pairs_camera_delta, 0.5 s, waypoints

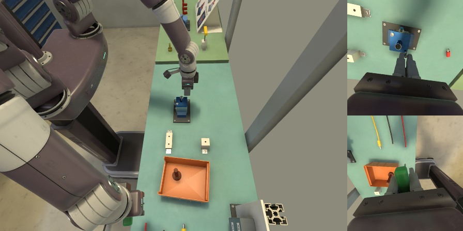R -112 252 450, 6 53 85, -99 11 0, 24. L 65 -114 794, 5 52 85, 5 -85 52, 9. Base. Camera 1602, -6 -53 -85

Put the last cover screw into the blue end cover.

R: position x=+0 y=+0 z=+0 grip=-24 | L: position x=+1 y=+7 z=+11 rotation rx=-1.9 ry=-0.6 rz=+0.5 grip=-9 | base forward=+0 left=+0 turn_left=+0.0
